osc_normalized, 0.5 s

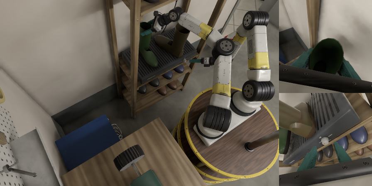R 569 -189 71, 71 42 -56, 0 -80 -60, 50. L 840 106 325, 52 48 -71, 67 -74 0, 72. Camera 10 711 1397, 36 -26 -89, -54 -84 3

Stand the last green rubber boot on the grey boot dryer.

[0.000, 0.000, 0.000, 0.000, 0.000, 0.000, 0.09, 0.118, 0.083, -0.154, -0.003, 0.003, 0.011, -0.16]
